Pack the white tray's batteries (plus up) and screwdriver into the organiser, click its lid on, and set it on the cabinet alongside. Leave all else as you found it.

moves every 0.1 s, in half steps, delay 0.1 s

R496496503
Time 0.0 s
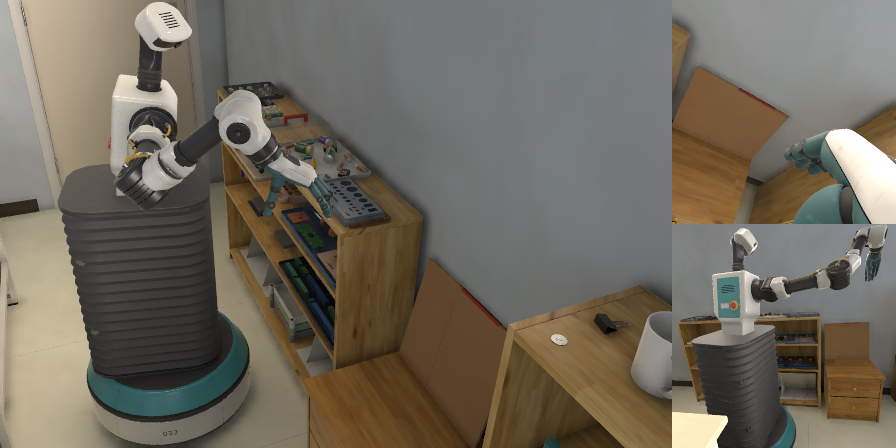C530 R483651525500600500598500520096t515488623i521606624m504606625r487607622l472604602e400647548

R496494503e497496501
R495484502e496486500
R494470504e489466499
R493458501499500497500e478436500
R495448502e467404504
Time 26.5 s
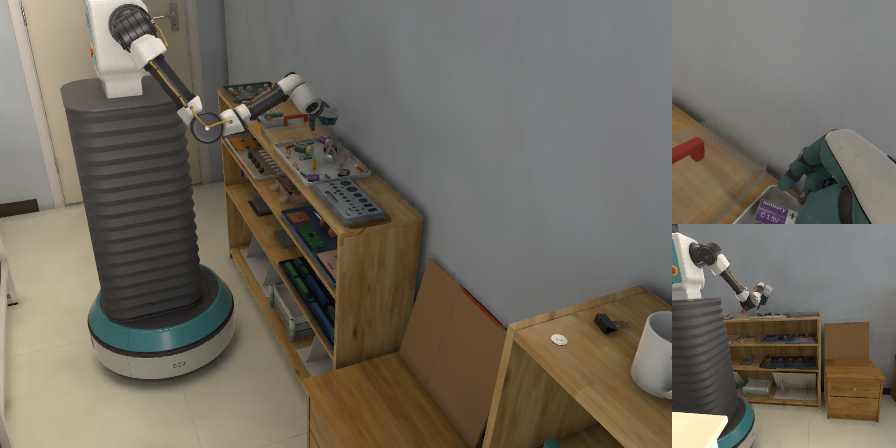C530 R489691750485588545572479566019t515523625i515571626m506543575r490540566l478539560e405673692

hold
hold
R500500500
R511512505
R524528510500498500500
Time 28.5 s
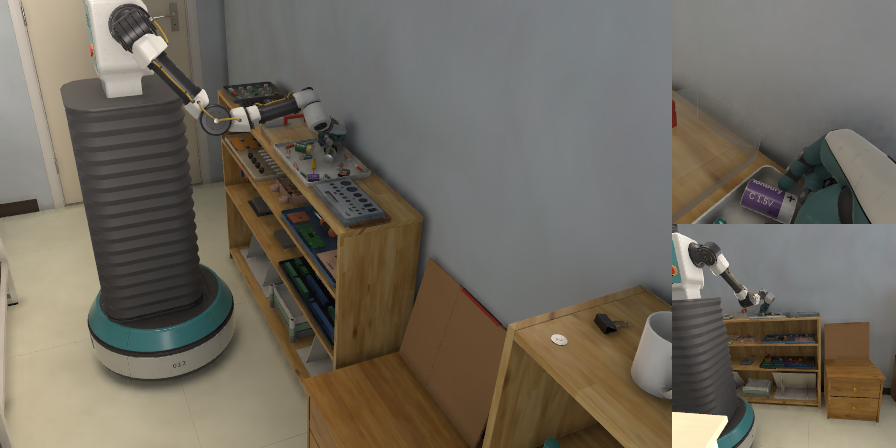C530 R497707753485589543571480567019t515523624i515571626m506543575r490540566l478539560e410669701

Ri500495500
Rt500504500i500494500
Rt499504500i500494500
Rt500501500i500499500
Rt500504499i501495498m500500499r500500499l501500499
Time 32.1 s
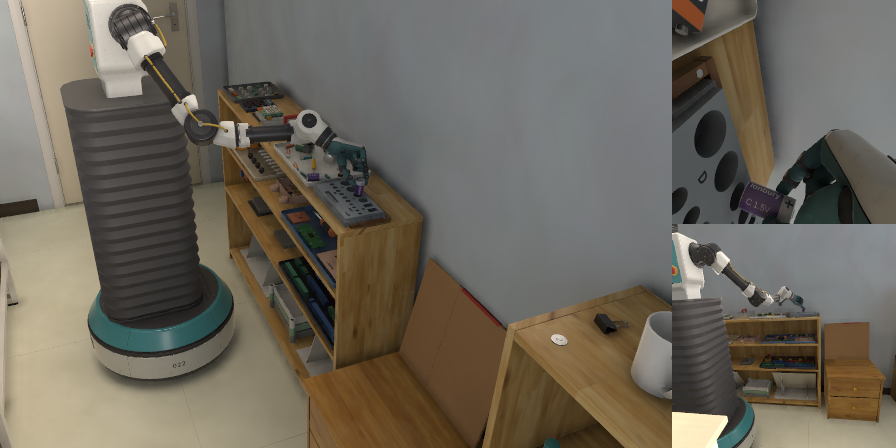C530 R521696650531564430591501542010t516529624i515564625m507545562r490543556l478542551e405666674

R497500496
R499498497498500499500
R497500501486500493500
R494502508473500487500
R492506512477500488500
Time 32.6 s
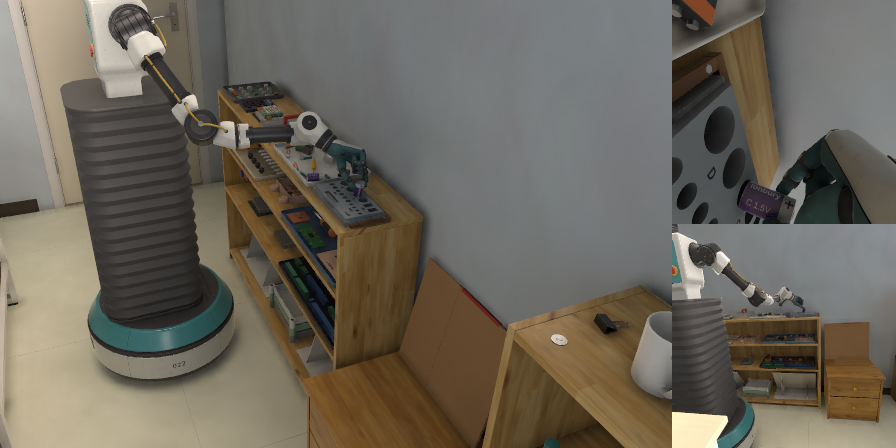C530 R521697649531563428591502541011t516529624i515563625m507545562r490543556l478542551e405666674

R495504511491500496500
R496504507507500504500
R496506504516500508500
R496508503517500506500
R497512501513500504500
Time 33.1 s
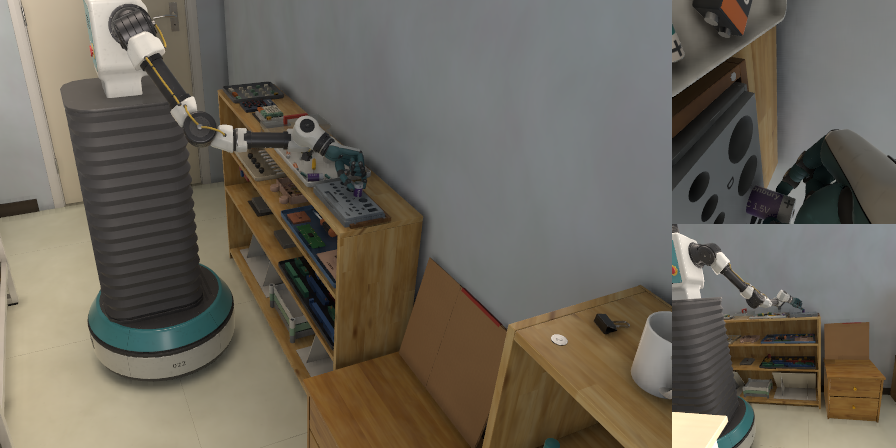C530 R520699651533558426591502541011t515529624i515563625m507545562r490543556l478542551e404668676

R497510501507500504500
R496502503504500502500
R496496503
hold
hold
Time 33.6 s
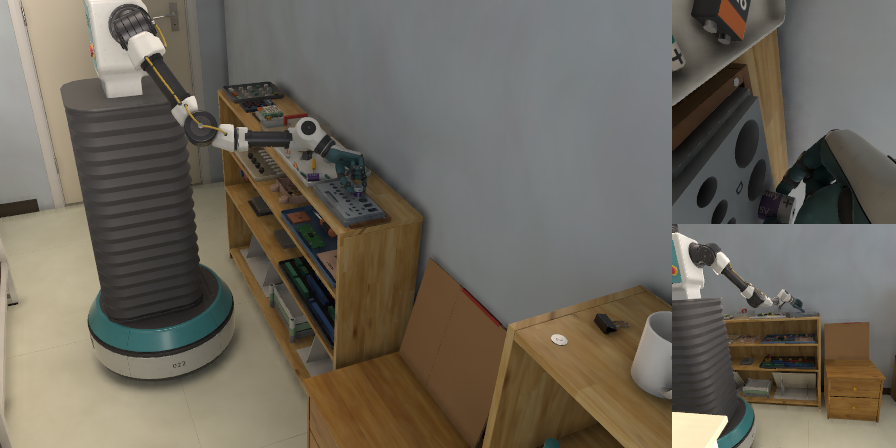C530 R520702651531564429591502541011t515529624i515563625m507545562r490543556l478542551e404667676

hold
Rt501510498i501491498
Rt500503499i500497499
Rt500499500i500501500
Rt500497500i500503500
R497496501t500496500i500504500
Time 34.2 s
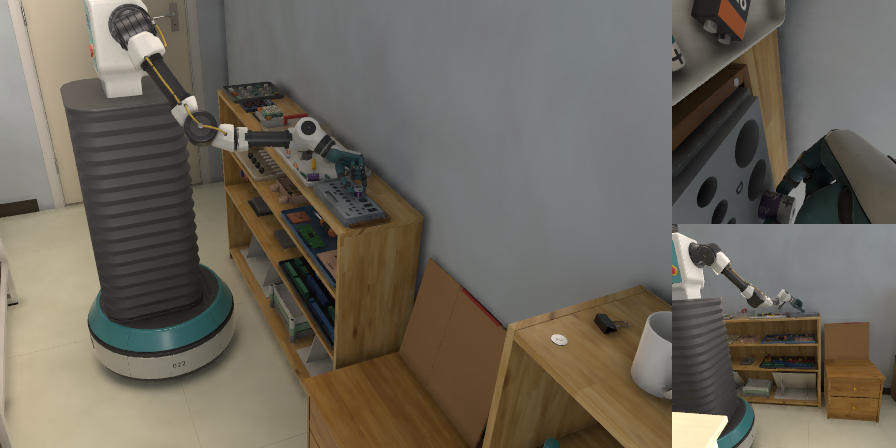C530 R520702651531564429591502541012t515528624i515565625m507545562r490543556l478542551e404667676

hold
hold
Ri500502500m500499505r500498504l501498503
R497492501m500498507l500499503
R497478501m500499508r500498507l500499504
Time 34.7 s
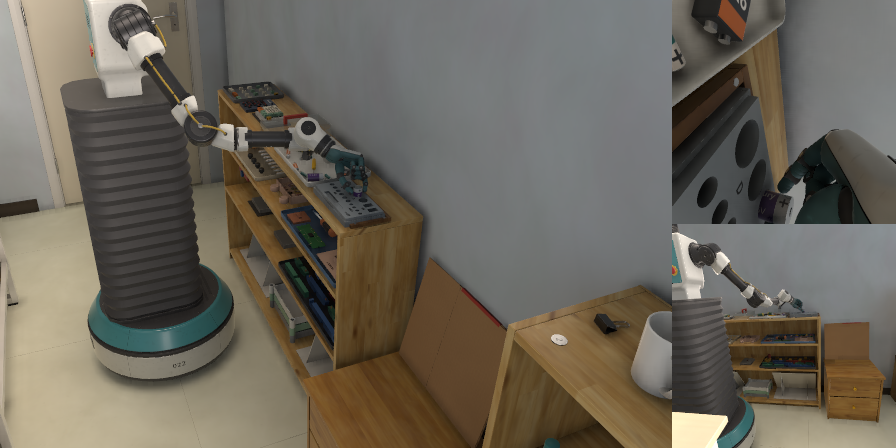C530 R520702651531564429591502542018t515524624i515569625m507545563r490543556l478542551e404667676

R495464506502500501500m500500506l500499502
R481460524511504505500m500500502r500500503l501498504
R462464548521508508500m500500502r500500502
R444474575534512513500m499500502r500500502l501499503
R432484591541516516500
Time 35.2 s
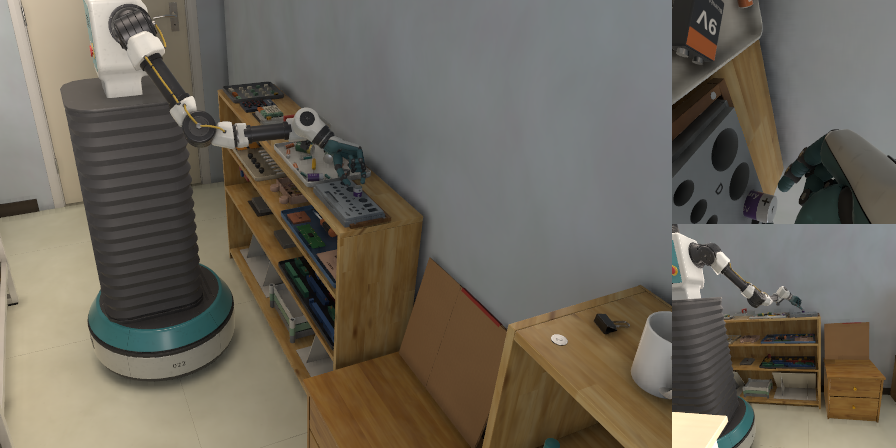C530 R517696655528569433592502539018t515524624i515570625m507543571r490541563l479539557e403667673

R426492599547516517500m500500502r500500502l500500502
R424496603549516518500
R423498605550516516500
R423500605551518514500
R422502602552518513500
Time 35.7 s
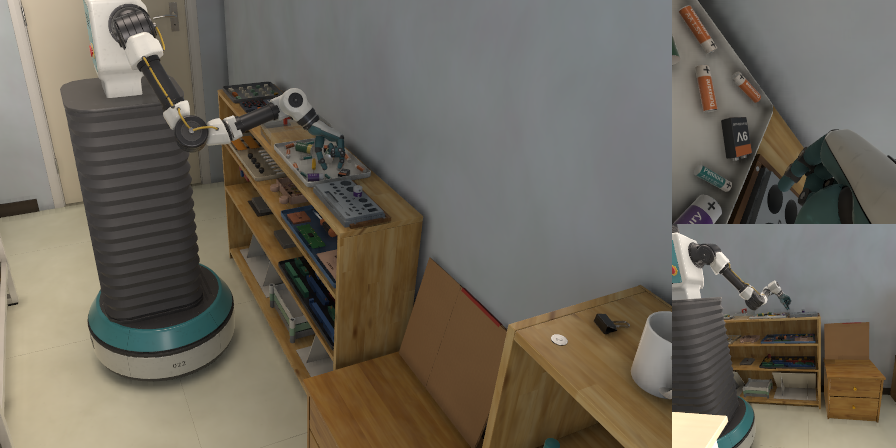C530 R500695679511591461596501528018t515524624i515570625m507543574r490541566l479539560e397671672

R422504602552518513500
R420506601553516511500
R423508600551516510500
R424508598550516507500
R430506590547514505500
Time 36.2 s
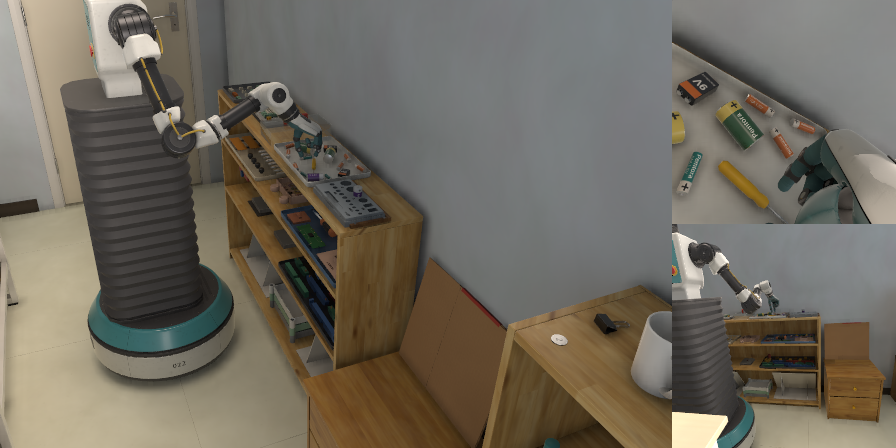C530 R483697702500600497599500516018t515524624i515570625m507543574r490541566l479539560e387676671

R444506571537512503500
R459504551528508503500
R479502528
R492500512
hold
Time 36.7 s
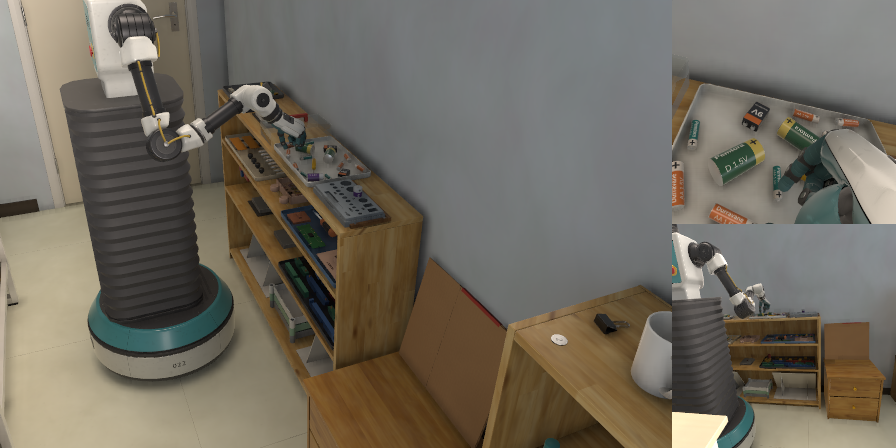C530 R469699721498596529600500506018t515524624i515570625m507543574r490541566l479539560e376681674

hold
hold
hold
R501496503
hold
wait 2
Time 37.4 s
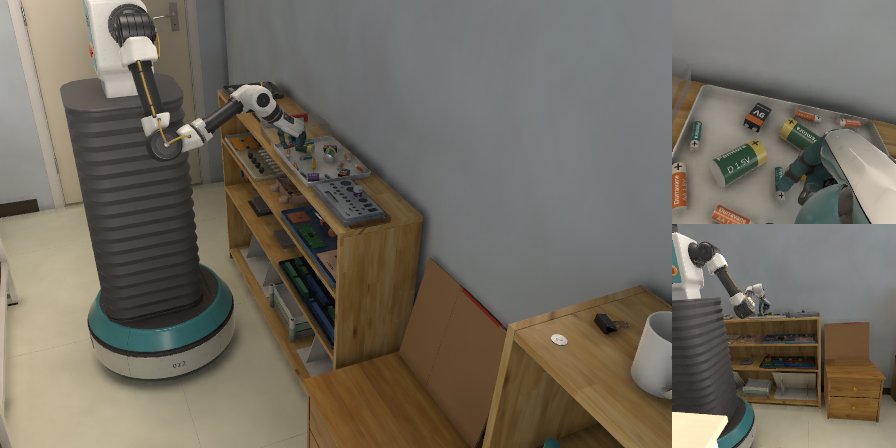C530 R469699721498596529600500506018t515524624i515570625m507543574r490541566l479539560e377681675

R488504514t500505500i500495500
R479512523t500504499i500496499
R478522527502502501500t500504500i500496500
R487528522t500503499i500496499
R497530514t500501501i500499501
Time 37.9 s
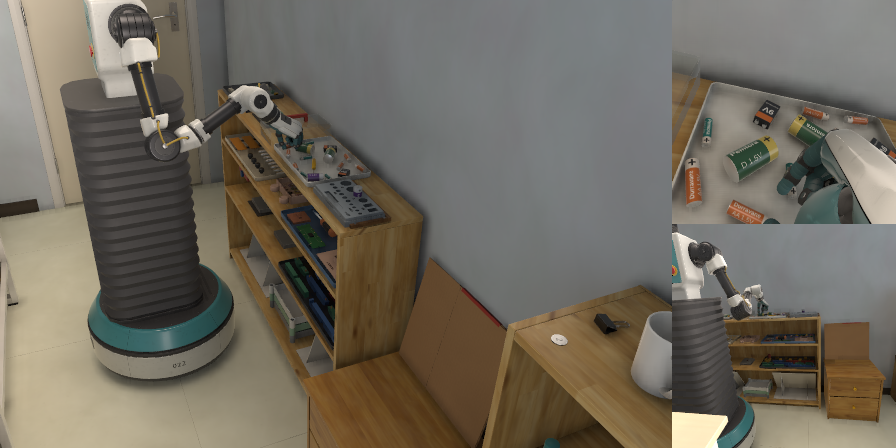C530 R467701724498596529600500506012t515527624i515566625m507543574r490541566l479539560e373683680

R508526506t500503499i500497499l500500499
R513522502t500498500i500501500l500501500
R510518503t500499500
R505510503
Rt500500501
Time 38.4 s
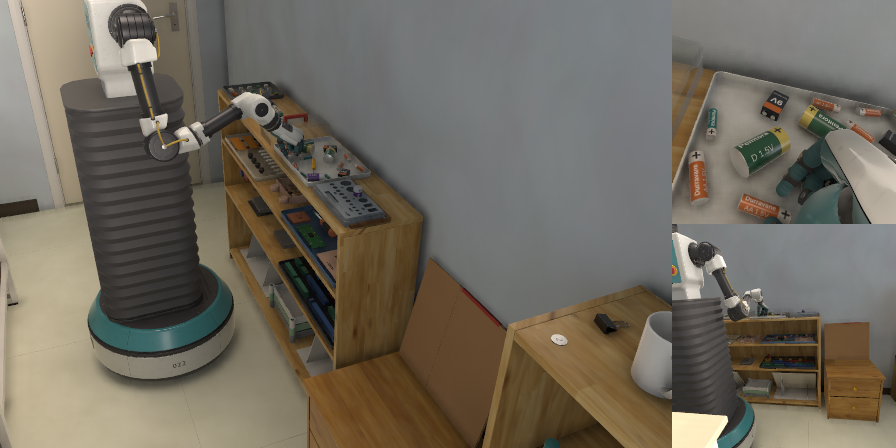C530 R468708726498596530600500505010t515528624i515565625m507543574r490541566l479539559e372685684

Rl500499500
Rt501505499i501496499m500500499r500500499l500500499
Rt501511497i501490498m500500497r500500497l500500497
Rt500505500i500498501m499500500r500499500l501500500
Ri499500501
